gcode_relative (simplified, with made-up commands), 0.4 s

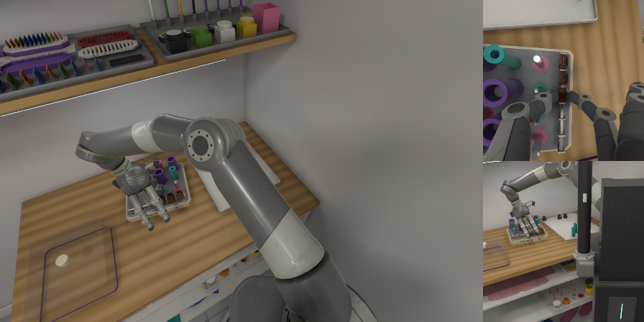R 446 476 77, 1 -36 -93, -94 -32 11, 15, tips 0 -21 176, 30 119 162, 0 17 179, -30 119 161. Base. Camera 18 159 777, 66 2 -75, 3 -100 0

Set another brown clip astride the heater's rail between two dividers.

G91 G1 X-1.0 Y-0.9 Z-0.3 A0.0 B0.0 C0.0 S23.1
M100 (thumb) 0.0 -4.5 0.2
M100 (index) 0.0 -0.1 -1.1
M100 (middle) 0.0 6.6 0.2
M100 (ring) 0.0 1.1 -1.0
